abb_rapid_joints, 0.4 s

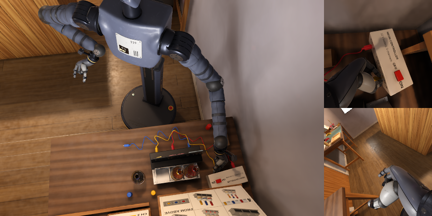R joints -15 67 -73 139 -37 -102 -145, 218 -333 164, 83 3 -56, -20 -92 -35, 53, tips 15 0 124, 15 93 125, 6 43 74, -10 40 66, -22 39 59. L joints -12 38 17 75 33 -49 124, 425 617 51, 78 -14 -61, 37 -67 64, 0, tips 14 -36 123, 16 -58 125, 7 -45 63, -10 -43 56, -22 -42 51. Torso joints 923. Base. Camera 639 341 1350, -33 -11 -94, -36 93 2
T_ROB_R: MoveAbsJ [-15.3,67.1,-72.5,138.7,-36.8,-102.2,-145.0], vmax, fine, tool0;
T_ROB_R: g_MoveTo 53.1;
T_ROB_R: Set_thumb [14.7,0.1,124.3];
T_ROB_R: Set_index [15.0,93.1,125.3];
T_ROB_R: Set_middle [6.5,43.2,74.3];
T_ROB_R: Set_ring [-10.1,40.2,66.2];
T_ROB_R: Set_little [-21.6,39.0,59.4];
T_ROB_L: MoveAbsJ [-11.8,38.2,17.4,74.9,32.7,-49.1,123.6], vmax, fine, tool0;
T_ROB_L: g_MoveTo 0.1;
T_ROB_L: Set_thumb [13.9,-36.2,123.1];
T_ROB_L: Set_index [15.8,-57.9,125.1];
T_ROB_L: Set_middle [6.5,-44.8,62.7];
T_ROB_L: Set_ring [-9.9,-43.1,55.6];
T_ROB_L: Set_little [-21.7,-41.8,51.2];
Set_torso [923.0];
Set_base [0.0,0.0,0.0];

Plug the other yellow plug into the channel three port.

T_ROB_R: MoveAbsJ [-15.2,66.9,-72.5,138.7,-36.7,-102.3,-145.2], vmax, fine, tool0;
T_ROB_R: g_MoveTo 52.8;
T_ROB_R: Set_thumb [14.7,0.2,124.3];
T_ROB_R: Set_index [15.1,93.3,125.3];
T_ROB_R: Set_ring [-10.1,40.2,66.4];
T_ROB_R: Set_little [-21.4,39.1,59.5];
T_ROB_L: MoveAbsJ [-11.1,38.2,17.2,74.0,32.9,-48.6,123.2], vmax, fine, tool0;
T_ROB_L: g_MoveTo 0.0;
T_ROB_L: Set_thumb [18.5,-62.2,112.5];
T_ROB_L: Set_index [21.4,-31.3,112.9];
T_ROB_L: Set_middle [6.5,-44.8,62.6];
T_ROB_L: Set_ring [-10.1,-43.4,55.3];
T_ROB_L: Set_little [-21.1,-41.0,51.5];
Set_base [0.1,0.0,0.0];
